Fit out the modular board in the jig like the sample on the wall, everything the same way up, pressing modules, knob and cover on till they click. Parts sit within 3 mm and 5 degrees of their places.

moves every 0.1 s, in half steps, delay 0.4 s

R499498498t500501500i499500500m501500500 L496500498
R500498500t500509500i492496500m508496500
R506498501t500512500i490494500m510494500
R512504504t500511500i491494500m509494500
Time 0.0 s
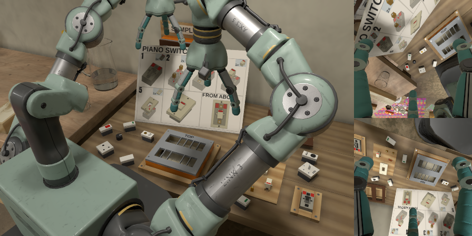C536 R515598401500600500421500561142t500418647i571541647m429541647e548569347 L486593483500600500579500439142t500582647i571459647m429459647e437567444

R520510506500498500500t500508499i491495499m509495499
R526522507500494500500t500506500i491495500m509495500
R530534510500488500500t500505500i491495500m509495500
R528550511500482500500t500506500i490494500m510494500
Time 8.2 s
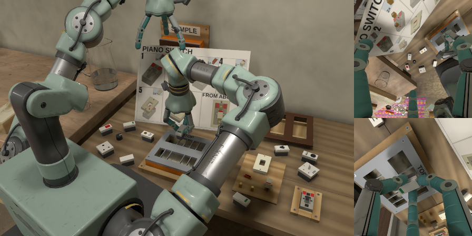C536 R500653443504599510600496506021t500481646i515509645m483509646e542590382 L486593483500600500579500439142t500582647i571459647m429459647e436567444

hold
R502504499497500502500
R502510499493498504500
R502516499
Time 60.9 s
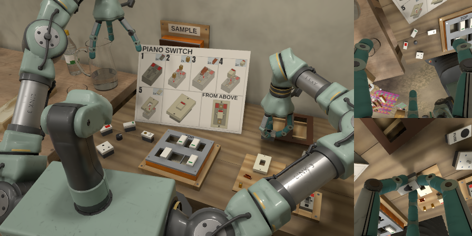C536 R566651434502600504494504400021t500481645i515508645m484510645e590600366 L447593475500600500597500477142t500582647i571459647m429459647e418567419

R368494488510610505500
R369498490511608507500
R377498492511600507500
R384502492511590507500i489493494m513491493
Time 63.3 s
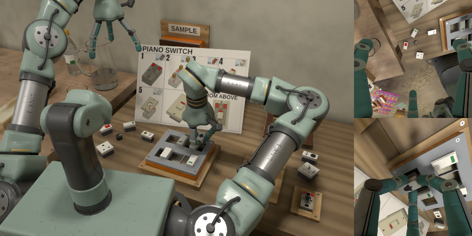C536 R514655431507599511401508493021t500481645i515508645m483509645e572604394 L447593475500600500597500477142t500582647i571459647m429459647e419567419

R499512498504500500500
R499516498
R499516498
R498514497
R497514495
R495512496498500501500
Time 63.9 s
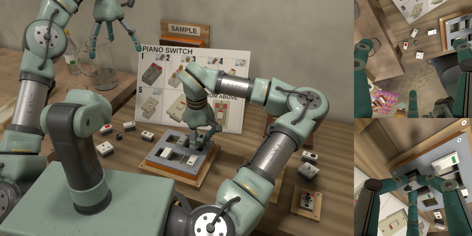C536 R514657431507599513401508493021t500481645i515508645m483509645e572606394 L447593475500600500597500477142t500582647i571459647m429459647e419567419

R495510496497500502500
R497506499490500504500
R499504503485500507500
R502500503484500508500
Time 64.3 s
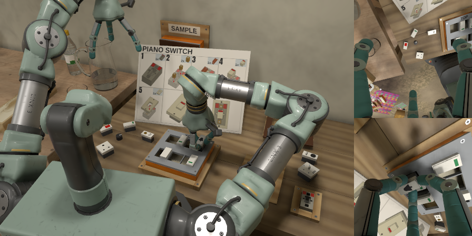C536 R513659431507599513401508493021t500481645i515508645m483509645e573607394 L447593475500600500597500477142t500582647i571459647m429459647e419567419

R502500503487500506500
R501500502493500504500
R500500500
hold
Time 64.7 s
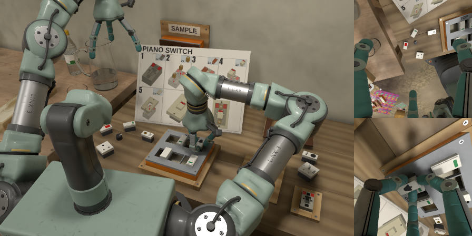C536 R513660431504600506400504492021t500481645i515508645m484509645e573609395 L447593475500600500597500477142t500582647i571459647m429459647e419567419

hold
Rt500506498i494496498m506495497
Rt500499500i499500500m501500500
Rt500498500i501501500m499501500
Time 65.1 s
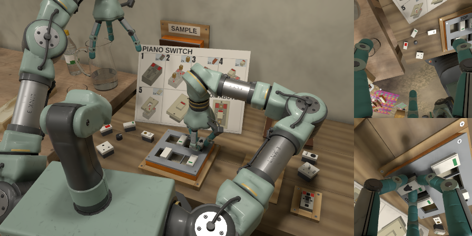C536 R514660431502600503400502492021t500481645i515508645m484509644e573609395 L447593475500600500597500477142t500582647i571459647m429459647e419567419

Rt500497500i502501500m498501500
Rt500497500i503502500m497502500
Rt500494500i507504500m494503501
Rt500494501i507505501m491505502
Rm489506503
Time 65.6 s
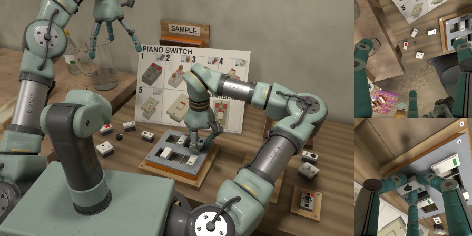C536 R514660431502600503400502492024t500478645i517509645m483510645e573609395 L447593475500600500597500477142t500582647i571459647m429459647e419567420

Ri503503501m489506503
Rm490506503
Rt500499500m490505503
Rm491505503
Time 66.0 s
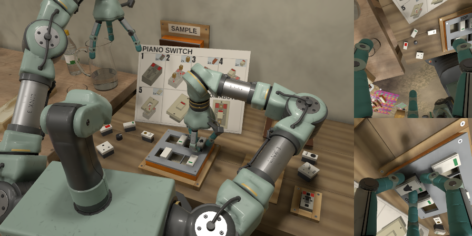C536 R514660431502600503400502492035t500472646i523513646m480512644e573610395 L447593475500600500597500477142t500582647i571459647m429459647e419567419

Rm491505503
Ri501500500
Rm492504503
hold
R498498501t500504500i497498500m499500502
